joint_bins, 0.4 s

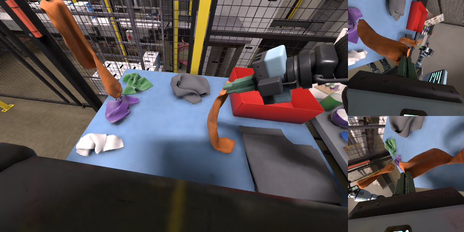R joints 97 52 -51 126 -90 67 -85, 463 -107 277, 31 69 -66, -27 -60 -75, 3. L joints 120 52 -44 57 126 -114 33, 527 374 439, 0 -83 -56, 0 -56 83, 3. Torso joints 405. Base. Head 8 54. Camera 186 11 500, 57 9 -81, 15 -99 0

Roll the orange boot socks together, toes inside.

134 93 107 99 121 146 106 1 128 128 128 128 128 128 128 0 128 128 128 128 128 128
